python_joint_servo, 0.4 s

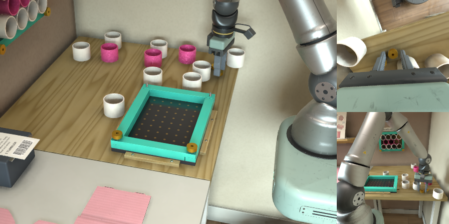R joints 24 32 -30 117 26 38 -59, 340 -335 23, 0 1 -100, 20 98 1, 37. Torso joints 477. Camera 203 1015 747, 18 -81 -55, -97 -23 3
arm.servo_j([0.413, 0.565, -0.523, 2.036, 0.454, 0.662, -1.037])
arm.gripper.move(0.037)
torso.move(0.477)

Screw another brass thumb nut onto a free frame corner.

arm.servo_j([0.421, 0.577, -0.512, 2.037, 0.463, 0.648, -1.045])
